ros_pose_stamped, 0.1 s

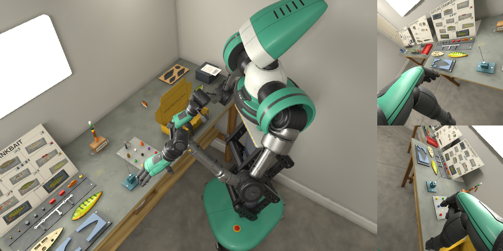R 355 -35 208, 1 2 -100, 100 5 1, 60, tips 15 -6 124, 15 95 127, 6 44 75, -10 40 66, -21 39 60. L 498 196 281, 0 0 -100, -100 0 0, 96, tips 15 12 123, 21 -106 124, 4 -106 125, -13 -107 122, -28 -104 102. Base. Camera 487 845 1230, -13 -67 -73, -97 23 -4
right_pose: {position: {x: 0.3550, y: -0.0350, z: 0.2076}, orientation: {x: -0.688, y: -0.726, z: -0.009, w: 0.004}}
right_gripper: {position: 0.0601}
right_thumb: {thumb_x: 0.0153, thumb_y: -0.0058, thumb_z: 0.1240}
right_index: {index_x: 0.0153, index_y: 0.0948, index_z: 0.1269}
right_middle: {middle_x: 0.0060, middle_y: 0.0437, middle_z: 0.0747}
right_ring: {ring_x: -0.0101, ring_y: 0.0404, ring_z: 0.0663}
right_little: {little_x: -0.0211, little_y: 0.0387, little_z: 0.0602}
left_pose: {position: {x: 0.4980, y: 0.1956, z: 0.2812}, orientation: {x: 0.707, y: -0.707, z: 0.000, w: 0.000}}
left_gripper: {position: 0.0960}
left_thumb: {thumb_x: 0.0150, thumb_y: 0.0120, thumb_z: 0.1231}
left_index: {index_x: 0.0211, index_y: -0.1057, index_z: 0.1242}
left_middle: {middle_x: 0.0040, middle_y: -0.1062, middle_z: 0.1253}
left_ring: {ring_x: -0.0126, ring_y: -0.1069, ring_z: 0.1215}
left_little: {little_x: -0.0281, little_y: -0.1044, little_z: 0.1022}
base: {forward: 0.0000, left: 0.0000, turn_left: 0.000}

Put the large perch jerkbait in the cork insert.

right_pose: {position: {x: 0.3803, y: -0.0774, z: 0.2284}, orientation: {x: -0.635, y: -0.771, z: -0.008, w: 0.049}}
right_gripper: {position: 0.0464}
right_thumb: {thumb_x: 0.0153, thumb_y: 0.0072, thumb_z: 0.1190}
right_index: {index_x: 0.0154, index_y: 0.0908, index_z: 0.1247}
right_middle: {middle_x: 0.0060, middle_y: 0.0437, middle_z: 0.0746}
right_ring: {ring_x: -0.0102, ring_y: 0.0407, ring_z: 0.0661}
right_little: {little_x: -0.0206, little_y: 0.0385, little_z: 0.0600}
left_pose: {position: {x: 0.4985, y: 0.1948, z: 0.2812}, orientation: {x: 0.707, y: -0.707, z: 0.000, w: 0.000}}
base: {forward: -0.0001, left: 0.0001, turn_left: 0.001}
